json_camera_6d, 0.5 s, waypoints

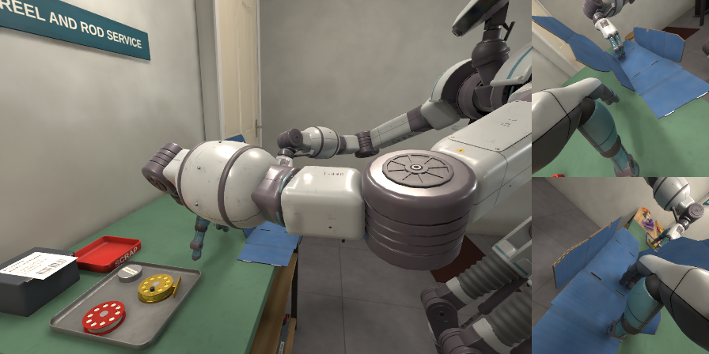R 58 90 1058, -14 95 28, -26 24 -94, 89, tips 19 2 153, 29 112 154, 6 111 154. L -145 165 718, 1 96 28, -26 27 -93, 119, tips 21 21 147, 30 -132 153, 6 -137 150. Base. Camera 1211, -1 -96 -27
{"right": {"position": [0.058, 0.090, 1.058], "rotation": [0.956, 0.207, -0.210, -0.258, 0.242, -0.935], "gripper": 0.089, "thumb": [0.019, 0.002, 0.153], "index": [0.029, 0.112, 0.154], "middle": [0.006, 0.111, 0.154]}, "left": {"position": [-0.145, 0.165, 0.718], "rotation": [0.964, 0.062, -0.258, -0.265, 0.268, -0.926], "gripper": 0.119, "thumb": [0.021, 0.021, 0.147], "index": [0.030, -0.132, 0.153], "middle": [0.006, -0.137, 0.150]}, "base": [0.000, 0.000, 0.000]}

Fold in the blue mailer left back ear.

{"right": {"position": [0.058, 0.111, 1.067], "rotation": [0.957, 0.200, -0.210, -0.255, 0.236, -0.938], "gripper": 0.087, "thumb": [0.021, 0.004, 0.153], "index": [0.030, 0.111, 0.155], "middle": [0.006, 0.112, 0.154]}, "left": {"position": [-0.139, 0.174, 0.746], "rotation": [0.965, 0.064, -0.254, -0.262, 0.262, -0.929], "gripper": 0.119, "thumb": [0.021, 0.021, 0.147], "index": [0.030, -0.137, 0.150], "middle": [0.006, -0.138, 0.150]}, "base": [0.000, 0.000, 0.000]}
